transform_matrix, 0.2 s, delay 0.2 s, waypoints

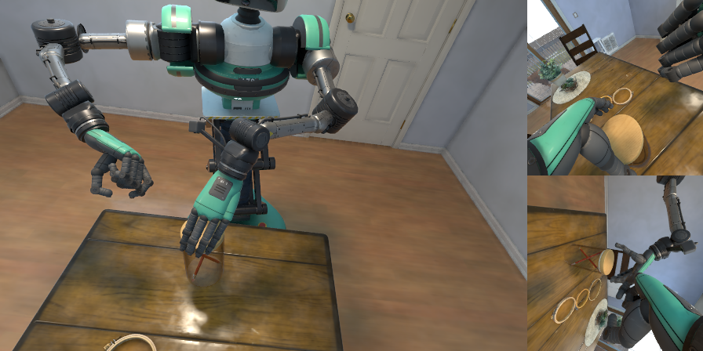R 548 -316 253, 79 -10 -61, 7 100 -7, 17, tips 17 24 106, 17 69 108, 7 44 74, -10 40 66, -22 39 59. L 578 -160 194, -12 -18 -98, -87 49 1, 96, tips 16 18 120, 21 -112 121, 4 -112 122, -13 -112 118, -27 -107 101. Camera 967 -151 688, -72 21 -67, 19 98 11
right matrix: -0.613 0.071 0.787 0.548 -0.010 0.995 -0.097 -0.316 -0.790 -0.067 -0.610 0.253; gripper: 0.017; thumb: 0.017 0.024 0.106; index: 0.017 0.069 0.108; middle: 0.007 0.044 0.074; ring: -0.010 0.040 0.066; little: -0.022 0.039 0.059
left matrix: -0.477 -0.871 -0.118 0.578 -0.852 0.492 -0.182 -0.160 0.216 0.013 -0.976 0.194; gripper: 0.096; thumb: 0.016 0.018 0.120; index: 0.021 -0.112 0.121; middle: 0.004 -0.112 0.122; ring: -0.013 -0.112 0.118; little: -0.027 -0.107 0.101

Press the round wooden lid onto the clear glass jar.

right matrix: -0.614 0.080 0.786 0.547 -0.004 0.995 -0.105 -0.316 -0.790 -0.067 -0.610 0.253; little: -0.022 0.039 0.060
left matrix: -0.425 -0.871 -0.246 0.544 -0.762 0.491 -0.422 -0.091 0.488 0.009 -0.873 0.251; thumb: 0.016 0.021 0.119; index: 0.021 -0.114 0.119; middle: 0.004 -0.114 0.121; ring: -0.012 -0.115 0.117; little: -0.028 -0.112 0.097
